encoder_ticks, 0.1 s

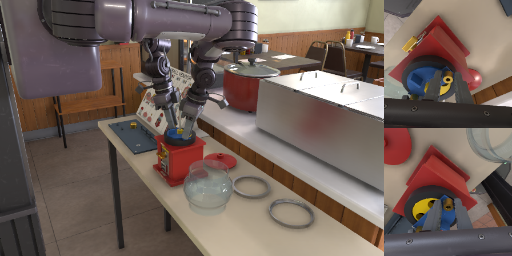R joints 86 13 -108 86 -64 9 29, 428 24 175, -17 17 -97, -72 -70 0, 21. L joints 82 46 -107 115 -58 -19 107, 425 121 176, 17 -17 -97, 72 69 0, 21. Torso joints 878. Base. Camera -65 -845 618, 47 79 -39, 86 -50 1
3021,2198,820,3023,1320,2153,2376,21,2984,2575,835,3351,1389,1832,3262,21,878,0,0,2048

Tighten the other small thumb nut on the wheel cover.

3065,2124,758,2963,1308,2240,2110,0,2956,2536,869,3358,1315,1750,3600,0,877,0,0,2048
